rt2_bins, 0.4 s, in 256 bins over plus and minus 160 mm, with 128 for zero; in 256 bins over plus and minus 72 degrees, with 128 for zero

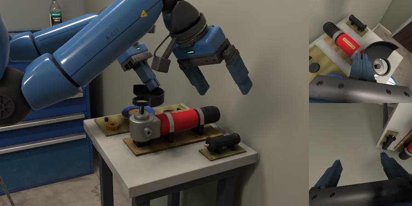R 553 -288 247, 57 -9 -82, -27 92 -28, 94. L 544 7 161, 36 -54 -76, -83 -56 0, 3. Base. Camera 157 -781 449, 41 83 -36, 90 -44 2

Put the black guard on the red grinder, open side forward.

0 128 128 128 128 128 128 0 128 128 115 129 127 128 255 128 128 128
